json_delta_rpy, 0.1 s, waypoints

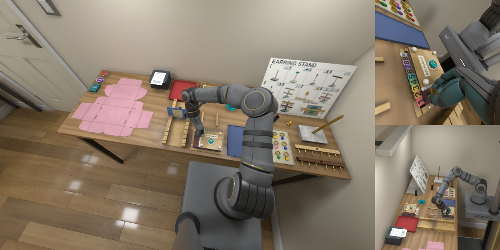R 358 167 40, 0 0 -100, -86 -51 0, 14, tips 14 24 104, 18 52 105, 3 50 104. Base. Head 9 60. Camera 6 170 707, 50 8 -86, 16 -99 0

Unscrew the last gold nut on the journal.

{"arm": {"position": {"x": 0.1, "y": 1.1, "z": 0.5}, "rotation": {"roll": -0.2, "pitch": 0.0, "yaw": 32.4}, "grip": 0.01, "thumb": {"thumb_x": 0.0, "thumb_y": 13.3, "thumb_z": -3.9}, "index": {"index_x": -0.7, "index_y": -9.8, "index_z": -3.4}, "middle": {"middle_x": 0.2, "middle_y": -1.9, "middle_z": -1.0}}, "base": {"forward": 0.3, "left": 0.6, "turn_left": 0.0}, "head": {"pan": -0.2, "tilt": -0.1}}
